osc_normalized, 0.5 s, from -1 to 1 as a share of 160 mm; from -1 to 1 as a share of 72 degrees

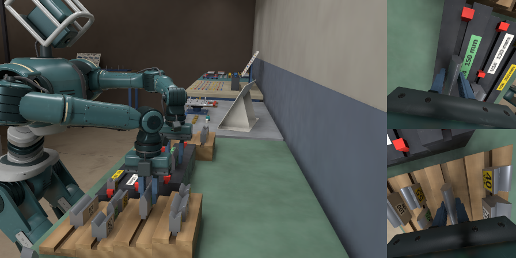R 468 -323 85, 0 0 -100, 100 0 0, 20. L 491 -63 105, 0 0 -100, -100 0 0, 30. Base. Camera 665 -1099 470, -11 96 -24, 99 11 3

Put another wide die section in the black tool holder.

[0.018, 0.447, 0.507, 0.000, 0.000, 0.000, 1.00, -0.017, 0.327, 0.345, 0.000, -0.002, -0.001, 0.00, 0.000, 0.000, 0.000]
